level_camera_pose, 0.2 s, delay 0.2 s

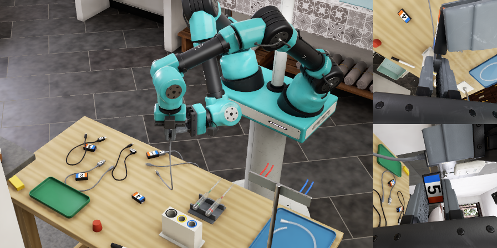R -36 1082 1395, -94 0 -35, 0 -100 0, 24. L -47 1070 1332, 0 100 2, 100 0 -1, 9. Camera 1362, 0 61 79, 100 0 0
R491771599406500465500400500024 L488768583500600502600500499009

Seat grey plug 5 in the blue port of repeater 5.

R491771599406500465500400500000 L489768584500600502600500499000
